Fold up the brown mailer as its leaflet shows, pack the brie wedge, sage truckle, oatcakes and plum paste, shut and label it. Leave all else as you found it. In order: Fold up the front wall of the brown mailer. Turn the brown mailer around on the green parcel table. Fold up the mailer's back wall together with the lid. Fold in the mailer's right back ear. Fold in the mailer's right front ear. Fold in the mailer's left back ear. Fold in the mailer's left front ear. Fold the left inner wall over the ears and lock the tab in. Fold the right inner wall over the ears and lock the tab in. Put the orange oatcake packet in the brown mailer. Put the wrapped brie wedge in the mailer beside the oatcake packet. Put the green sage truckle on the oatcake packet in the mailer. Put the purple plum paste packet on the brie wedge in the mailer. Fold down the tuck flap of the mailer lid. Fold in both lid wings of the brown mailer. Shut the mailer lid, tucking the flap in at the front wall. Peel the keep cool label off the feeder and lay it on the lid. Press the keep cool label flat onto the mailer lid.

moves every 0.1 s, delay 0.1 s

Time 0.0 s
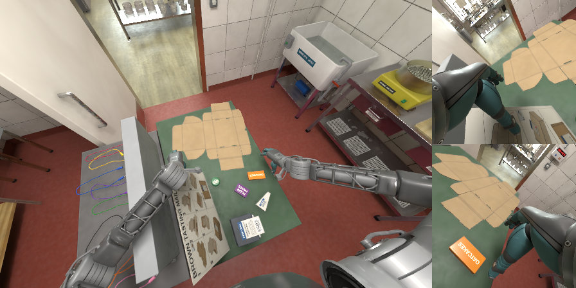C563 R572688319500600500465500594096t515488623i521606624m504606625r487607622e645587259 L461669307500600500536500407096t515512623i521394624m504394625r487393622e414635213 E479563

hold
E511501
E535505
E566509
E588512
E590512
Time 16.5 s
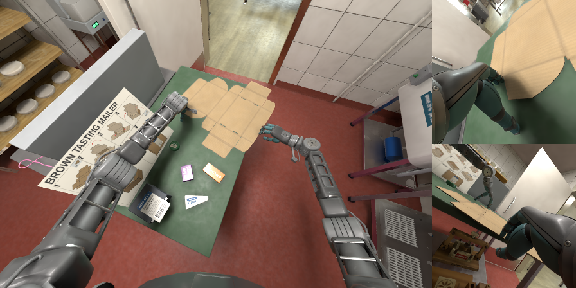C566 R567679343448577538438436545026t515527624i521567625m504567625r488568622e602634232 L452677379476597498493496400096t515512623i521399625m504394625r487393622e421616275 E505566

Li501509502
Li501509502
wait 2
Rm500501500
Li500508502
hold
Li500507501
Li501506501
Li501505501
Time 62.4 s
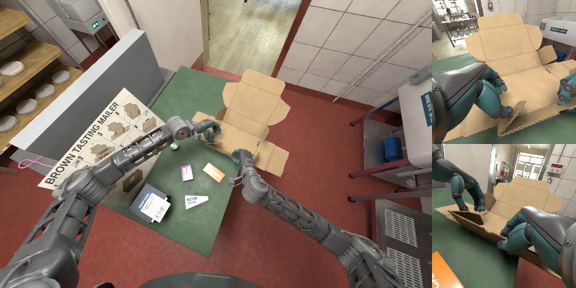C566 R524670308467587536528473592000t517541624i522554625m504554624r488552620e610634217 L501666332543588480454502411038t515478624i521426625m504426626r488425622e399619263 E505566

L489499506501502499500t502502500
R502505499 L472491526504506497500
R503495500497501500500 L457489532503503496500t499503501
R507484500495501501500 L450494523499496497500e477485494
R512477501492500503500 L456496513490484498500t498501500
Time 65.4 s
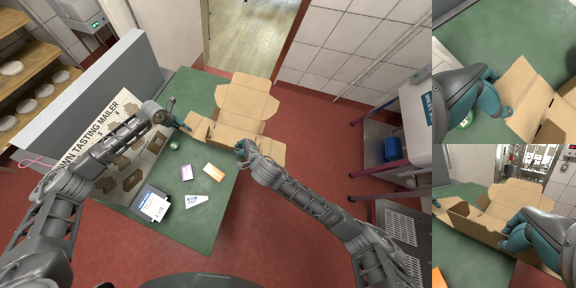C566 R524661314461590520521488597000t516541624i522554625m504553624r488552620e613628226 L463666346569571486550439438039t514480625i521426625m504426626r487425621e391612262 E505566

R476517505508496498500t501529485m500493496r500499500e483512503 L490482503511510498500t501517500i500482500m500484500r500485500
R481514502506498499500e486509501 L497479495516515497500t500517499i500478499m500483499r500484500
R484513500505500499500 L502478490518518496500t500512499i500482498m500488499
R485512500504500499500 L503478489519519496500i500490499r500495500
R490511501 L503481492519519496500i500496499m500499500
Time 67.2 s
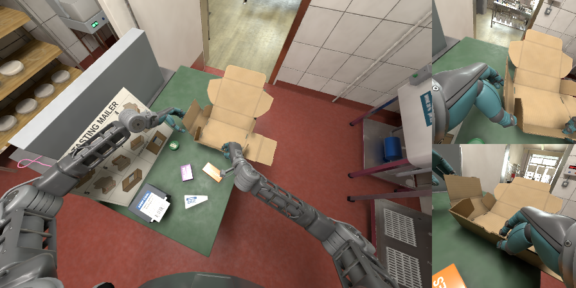C566 R513669316463588531516474595000t518540624i524553625m504552623r488551620e602636226 L463651343570570487497485401075t515498624i521409626m504408625r487407622e377608250 E505566

hold
R499507504494501501500 L505498500507510498500i500501500
R500506507489503503500 L511496500514519497500
R501506510486504504500 L512497501519522498500
R501506510486505504500 L511498502520522500500
R501507510486505503500 L509499503521522502500i500499499
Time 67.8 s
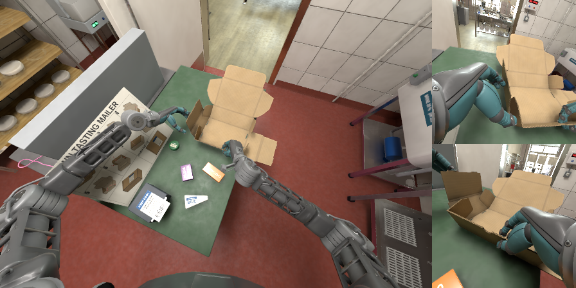C566 R513669317460589523520484597000t518540624i524552624m504551623r488551620e601635229 L466650342569571484477501403074t515498624i521411626m504408625r487407622e379611250 E505566

R501507510485504503500 L508500503522522503500i501498499
R501507510485504504500e494496516 L507501503522521504500
R500507508486504504500e494496514 L507501503522521504500i501497500
R499507505491503502500 L508502503522519504500
L509503503524517504500
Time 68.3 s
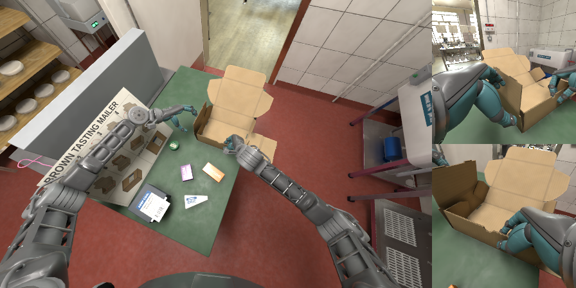C566 R514668321455589505528509596000t518540624i524552624m504552623r488551620e599633236 L471651344559580488442531425074t515498624i521410625m504408625r487407622e387617253 E505566

L510505503525516504500i500498500
L511505504525516504500
L511505504525516505500
L510506504524516505500
L508509506515520507500
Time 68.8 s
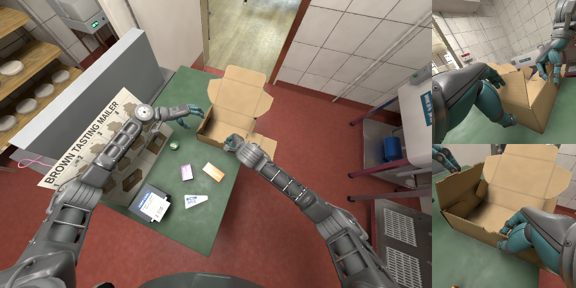C566 R514668321454589503529512595000t518540624i524552624m504552623r488551620e598633236 L476653346552585507422551463075t515498624i521409625m504408625r487407622e395623256 E505566

L506512509505525509500
L503515512501526509500i501500500
L500518512500525506500
L498516507500519504500i501503500
R498507501 Li501505501
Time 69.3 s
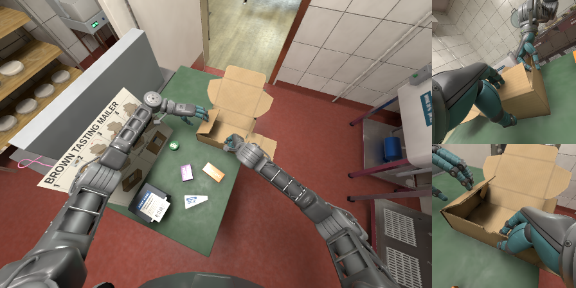C566 R514668321455589503529512595000t518540624i524551624m504551623r488551620e598633236 L479660350546589498411546504077t515498624i521404625m504408625r487407622e411617271 E505566

Li500504501
L498503500i500504501
Li500505501
Lm500501501
Li499505500m500501501
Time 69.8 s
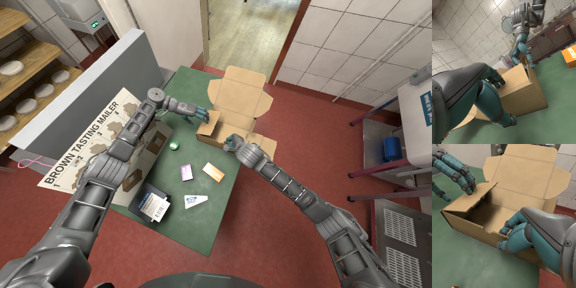C566 R514668321455589503529512595000t518539624i524551624m504551623r488551620e598633236 L479661351545589495411545512076t515498624i522406625m504407625r487407622e416615275 E505566

hold
Li499504500
Rt501527487i496487494m501496498 Lm500501500
R498504500t500512496i498495498m500498499
R497501499t500499500i500501500m500501500r500501500
R497501499t500497500i500503500m499503500r500503500 Lm500502500
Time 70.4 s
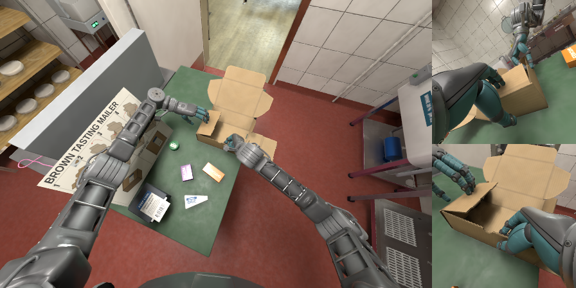C566 R514668321455589503529512595000t518539624i524552624m504552623r488551620e598633236 L479661350544589495411545512075t515498624i521409625m504408625r487407622e416615275 E505566

R498499499t500496500i501505500m500505500r500505500
R500483500t500487500i502515501m500513501r500511500
R502463501500498499500t499484499i500516501m500514501r500516501 Lm501502500
R508457506502488496500t498488500i498512501m500513502 Li501503500
R516465512503477492500t498496500i497506500r499509501
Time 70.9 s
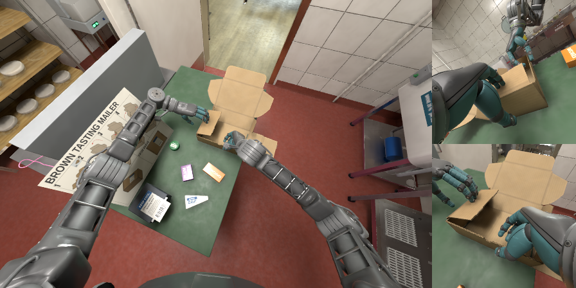C566 R514659321455590502527511596029t517523624i525567625m504566624r488566621e599632238 L479661351544590495411545512075t515498624i521409625m504408625r487407622e416615275 E505566

R522479518504469489500t499501500i497502500
R523489520505466488500
R523495519505466488500 Li500502501
R523496519505466488500i499500500 Lm499501500
R523496519505465488500
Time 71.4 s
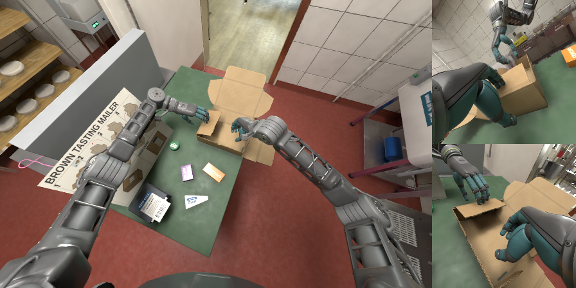C566 R526651329476597490473503596034t515522624i522571625m504571625r487572622e608619247 L479661351544590495411545512075t515498624i521409625m505409625r487407622e416615275 E505566

R523496519505465488500 Li500502500
R524497518505465488500 Lm500499500
R523497518505466488500
R523496518506466488500
R522497517506466488500
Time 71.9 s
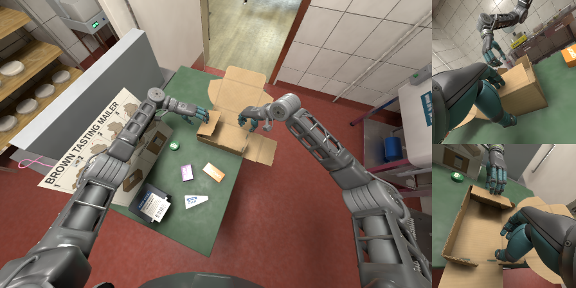C566 R538649339502600493424507564034t515522624i521571625m504571625r487572622e609609255 L479661351544590495411544512075t515498624i521408625m504409625r487407622e416615275 E505566

R518503513504473490500
R513510508502483493500
R507510503501491497500 Lm500499500
hold
R501501500
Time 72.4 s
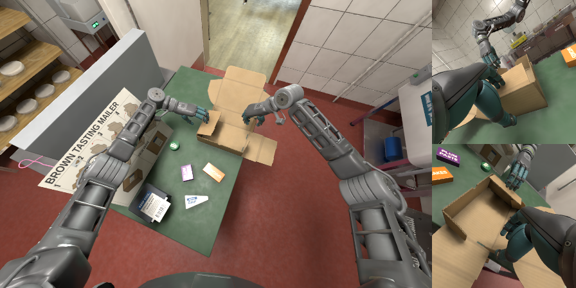C566 R546651344515599501407514535034t515522624i521571625m504571625r487572622e605605260 L479661351544590495411544512075t515498624i521408625m504408625r487407622e416615275 E505566

hold
R500501500
R501509499
R503520499t500503500i500497500m500496500r500496500
R505528499t500505500i500496500m500495500r500495500
R505528500i500495500m500495500r500495500
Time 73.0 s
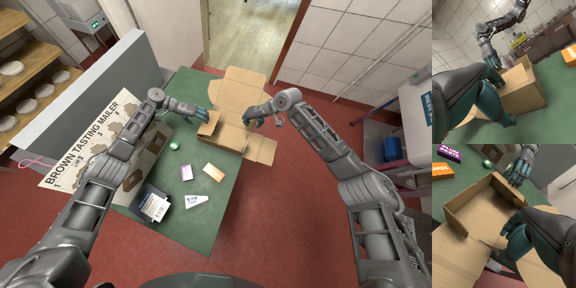C566 R547656344515599501407514535031t515524624i521569625m504569625r487570622e605606260 L479661351544590495411544512075t515498624i521408625m504408625r487407622e416615275 E505566

R504524500t500504500i500495500m500495500r500495500e499504498
R503518500t499504500i500495500m500495500r500495500
R502510500i500495500m500495500r500495500
Rt500504500i500495500m500495500r500495500
Rt500504500i500495500m500495500r500495500
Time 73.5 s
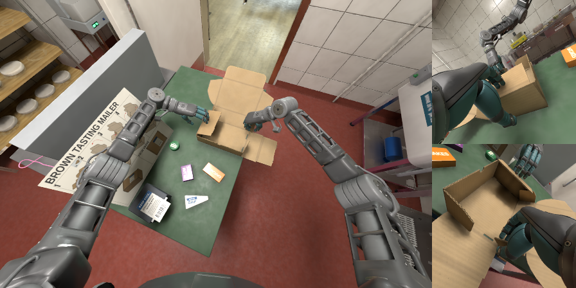C566 R548665345515599501407514535017t515530624i521562625m504561626r487562622e604609259 L479661351544590495411544512075t515498624i521408625m504408625r487407622e416615275 E505566

Rt500504500i500495500m500494500r500495500
Rt500504500i500495500m500494500r500495500
Rt500504500i500495500m500494500r500495500
R500500500t500504500i500495500r500495500
Rt500503499i500498499m500498499r500493500
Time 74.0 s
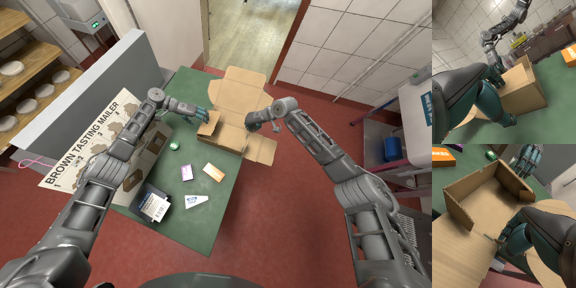C566 R548665345515599501407514535004t515535625i521554626m504553626r487554622e604609259 L479661351544590495411544512075t515498624i521408625m504408625r487407622e416615275 E505566

Rt501515495i499493497m501495497r501497499
Rt503526489i499487494m501492495r501495498
R499503496504500498500t504531485i499485492m501490494r502493497
R496506490508500496500t504529486r501493497
R495508487510500495500t504529486i499485493m500489495
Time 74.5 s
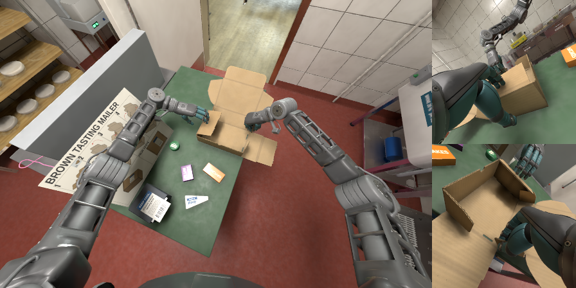C566 R547666344517598505407514535000t515538624i520551624m505552625r487552622e604609258 L479661351544590495411544512075t515498624i521408625m504408625r487407622e417615275 E505566

R495510486511501496500
R496512486510501496500
R496514486509501496500
R496516486507500497500m502491496r501496499
R496519485505500498500 Li499503500
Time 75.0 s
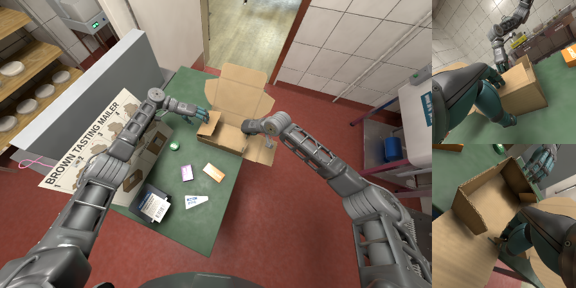C566 R544668340524594524408513538000t515538624i520550624m503551625r487550621e610612251 L479661351544590495411544512075t515498624i522408625m504408625r487407622e417615275 E505566

R497522486503501498500
R497522488503501498500
R498517491
Li499503501
hold
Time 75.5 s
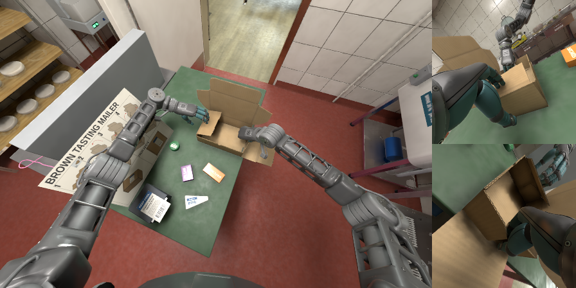C566 R543674336526591532409513539000t515538624i520550624m505550624r488550621e611616247 L479661351544590495411544512075t515498624i521409625m504408625r487407622e417615275 E505566

hold
L506497500
L513493501499500502500t500494500i500504500m500505500r500505500
Ri499484492m500493497 L520494500500497506500
L521499497501495512500t500494500i501502499m500505500r500505500e493498499
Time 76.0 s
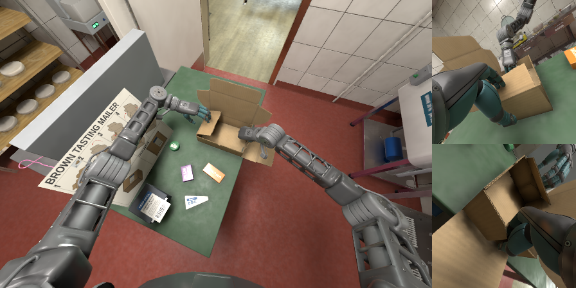C566 R543674336526591532409513539000t515538624i520550624m505550624r488550621e611616247 L482659351543590494411543512069t515495624i520412626m504410625r487410622e418614276 E505566

L518505495505495515500t500494500i500503499m500505500r500505500
Rt505530485i497486493 L514508496508498515500t500495500i500504500m500505500r500505500
L509511498509501511500t500495500i500506500m500505500r500505500
L507512499509504507500t500496500i500505500m500504500r500505500
Ri499485492m500494497 L505513500509506504500t500496500i500505500m500504501r500505500
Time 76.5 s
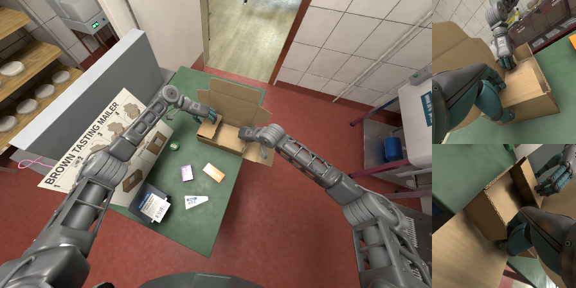C566 R543674336526591532409513539000t515538624i520550624m505550624r488550621e611616247 L488661352522597506403522512054t515487624i521418625m504418625r487418622e415613276 E505566

L503513500509507503500t500496500i500505500m500504500r500505500
L501513501509507502500t500501500i500505500m500504500r500505500
L501513501510507501500t500495500i500502500m500501500r500505500
L500513501510506501500t501493500i500502500r500503500
L498512501509506501500t501491499i500502500m500501500r500503500
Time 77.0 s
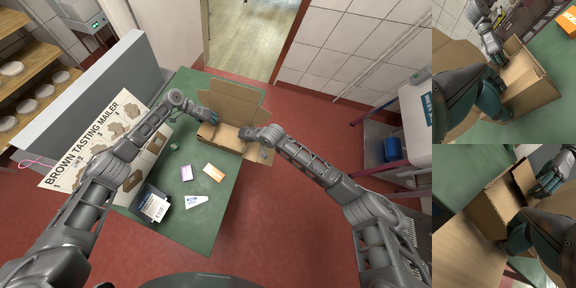C566 R543674336526591531409513539000t515538624i521550624m505550624r488550621e611616247 L490667353520596519405515527047t515485624i521424625m504423625r487426622e417614276 E505566

L497511501508505501500t500492499i500503500m500502500
L497511501507505501500i500504500r500503500
L497509500506504500500t499495500i500505500m500502500
R501508495 L497508500505503499500t500494500i500505500m500503500r500502500
L497507500505503499500t500493499i500505499r500502500
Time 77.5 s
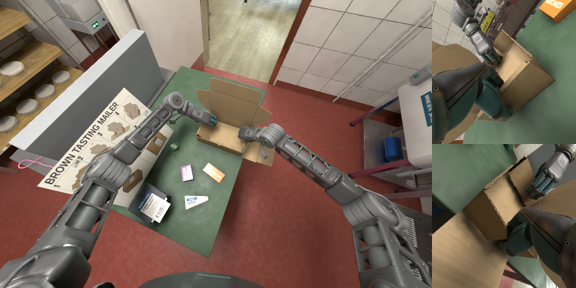C566 R543674336526591531409513539000t515538624i521550624m505550624r488550621e611616247 L489670355521593530407510536037t515479624i521428625m504426625r487429622e417616274 E505566

L497506501505503500500t501492499i500506499m500504500r500503500
R501507495 L496505500504502499500t501491498i500506499m500504499r500503500
R502505496t506530485i499484492m500495498 L496505500503501499500t500491498i500507499m500504499r500503500
R502504496 L497505500502500498500t500491498i499507499m500503499
R502503497 L497504500502500498500t501492499i499508499m500503500r500502500
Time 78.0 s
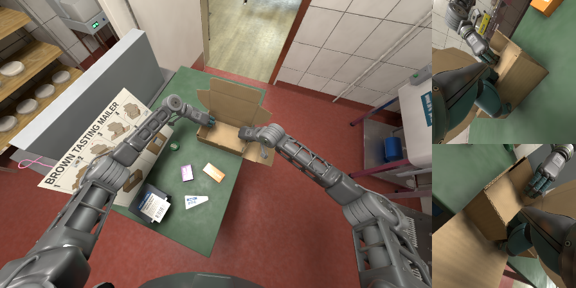C566 R543674336526591531409513539000t515538624i520551624m504551624r488550621e611615247 L487672356524591535409508540024t515471622i521433624m504431624r487433622e416617273 E505566

R502502498 L497503500502500498500t501492499i499507499m500503500r500502500
R502501498 L498502500502500498500t502491498i500507498m500503500r500502500
R502501498 L498501500502500498500t502490498i500508498m500504500r500503500
L498501500502500499500t502489498i500509498m500504500r500503500
R501501499 Lt502489497i500509497m500504499r500503500
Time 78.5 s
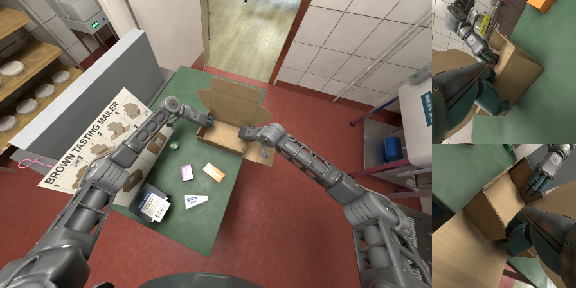C566 R543674336526592530409513539000t515539623i520551624m504551624r488550622e611615247 L486672356526588539409509541012t514464622i521438624m504436624r487437622e414618272 E505566

Lt503489497i500510497m500504499r500503500
Lt503488496i499511497m500504499r500503500
Lm500504499r500503500
Lt503487495i499511496m500504499r500503500
Li500512496m500504499r500504498
Rt506529486m500495499r501496498 Lt503486495m500504499r501504498
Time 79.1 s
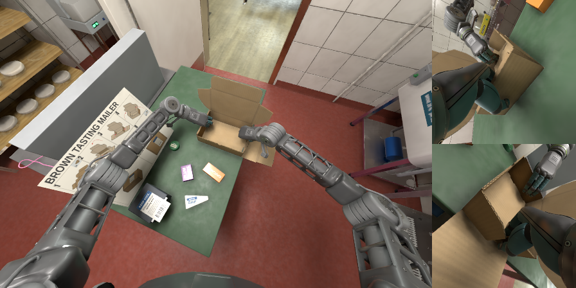C566 R543674336526592530409513539000t515539623i520551624m504551624r488550622e611615247 L486672356526588539409509541005t514462622i521442624m504441624r487441622e414618272 E505566

Lm500504499
Lt503485495m500504499
L501501500
hold
Lt503483494i498513495m500505498
Lt504480492i498514494m500506497r500503499
Lt504477490i499516493m500507497
L501504499506501495500t504479491i500515494
L500509498517503489500t504482493i499513495m501506498
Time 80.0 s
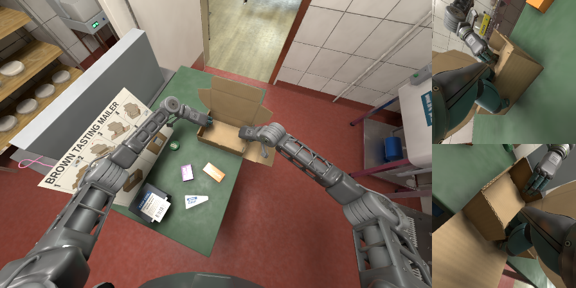C566 R543674336526592530409513539000t515538624i520551624m504551625r488550621e611615247 L486672356526588539409509541004t515461622i521443624m504442624r488442621e414618272 E505566

L499514496519503488500t504483494m501505498
L499517497511501493500t503485494i498512495e497513487
L500517499t504486495i500511496
Lt503485494i500509497m500504498
hold
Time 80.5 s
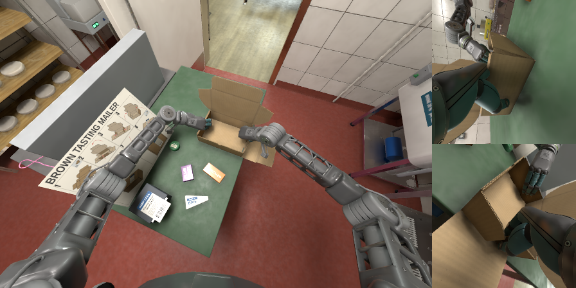C566 R543674336526592530409513539000t515538624i520551624m504550625r488549621e611615247 L486673356539575554412512546004t514461622i520443624m504442624r488441622e411624265 E505566

Lr500503499
Lt503486495
L501517498t503490497i500507498m500503499r500502499
L501519498t503493498i500505498m500502499
L501521498t502495499i500504499m500501500
L501523498t502496500i500503499r500501500
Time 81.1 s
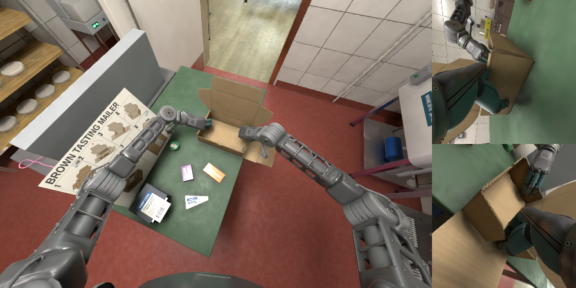C566 R543674336526592530409513539000t515538624i520551624m504550625r488549621e611615247 L486674356538575554412512545004t513461622i521442625m504441624r487441622e411624265 E505566

Rt505529486i499482491r500498499 L500523498t502497500
L500523498i500502500m500501500
Lt502497499
Ri497484492m501496498
Lt503498499
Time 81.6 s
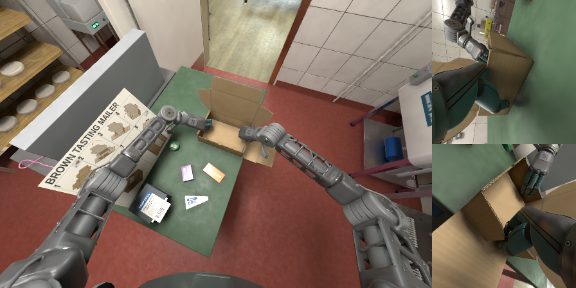C566 R543674336526592530409513539000t516538624i522551625m504550625r488549621e611615247 L486675356538576552412513545006t513463623i521442625m504441625r487441622e411624265 E505566

Ri497485493
Lt502497500
Ri498483492
Ri502479489m500495498 L499523498
L499524498
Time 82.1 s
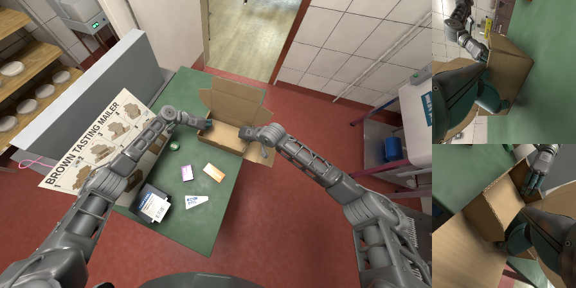C566 R543674336526592530409513539000t515539623i517552625m504551625r488549621e611615247 L486675356538577552412513545007t514464624i521443625m504442625r487441622e412624266 E505566

Ri500480490 Lt502496499m500501500
Ri499482491
hold
Ri498483491
hold
Re494512494
R501502498e488522489
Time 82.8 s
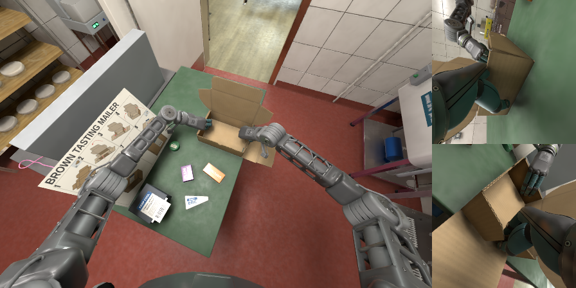C566 R543674336526592530409513539000t516539624i520551625m504551625r488549621e611615247 L486675356538577552412513545007t514464624i521442625m504442625r487441622e412624266 E505566

Rt503528486i499481490e484527487
R501501498e482526487
Re480526487
Ri498483491e478525487
Re476524488
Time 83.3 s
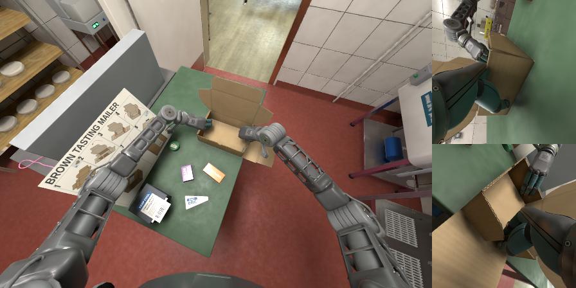C566 R543674336526592530409513539000t516539624i521551625m504551625r488549621e604627241 L486675356538577552412513545007t514464624i521442625m504442625r487441622e412624266 E505566

Re476521489
hold
hold
hold
hold
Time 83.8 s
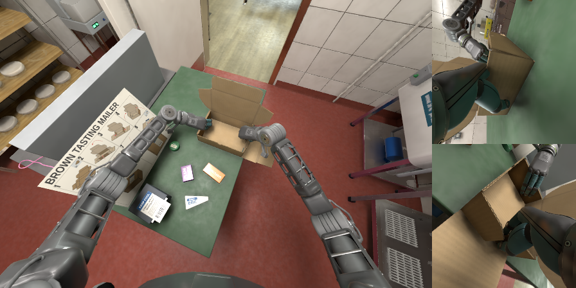C566 R543674336526592530409513539000t516539624i522551625m504551625r488549621e596635236 L486675356538577552412513545007t514464624i521442625m504442625r487441622e412624266 E505566

Rt502520492i498488495m500497499r500499499 L499513497t501498500
R501499498t500506498i499497499m500499500r500499500 L499505497t500499500i500501500
R500490497t500499500i500501500m500501500r500501500 L500503497t500501500i500499500m500499500r500499500
R499477498t500497500i500503500m500503500r500503500 L500500498503500499500t500503500i500497500m500496500r500496500
R499459499t500496499i501506500m500507500r500506500e502493507 L501483499498497502500t500506500i500494500m500494500r500493500
